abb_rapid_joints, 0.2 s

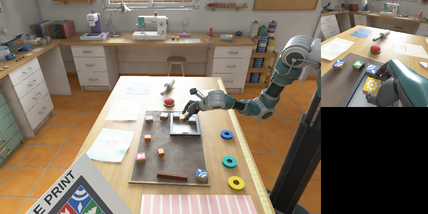R joints -15 12 39 123 -27 -99 110, 241 -549 84, 34 -43 -84, -78 -62 0, 22, tips 15 21 124, 16 71 125, 7 45 63, -10 42 56, -22 42 51. Torso joints 777. Base. Camera 1010 -97 702, -66 -52 -54, -61 79 -2
MoveAbsJ [-14.9,11.6,39.0,122.7,-27.3,-99.2,110.1], vmax, fine, tool0;
g_MoveTo 22.0;
Set_thumb [14.9,20.9,124.2];
Set_index [15.5,70.6,125.3];
Set_middle [6.8,45.2,62.6];
Set_ring [-9.7,42.3,56.0];
Set_little [-21.8,41.6,51.2];
Set_torso [777.4];
Set_base [0.0,0.0,0.0];

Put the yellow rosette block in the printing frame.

MoveAbsJ [-15.0,10.8,40.1,122.2,-28.8,-100.1,111.4], vmax, fine, tool0;
g_MoveTo 6.9;
Set_thumb [16.1,35.6,121.3];
Set_index [17.1,57.0,121.7];
Set_middle [6.8,45.2,62.5];
Set_ring [-9.8,42.5,55.7];
Set_little [-21.2,40.8,52.0];
Set_base [0.1,0.0,0.0];
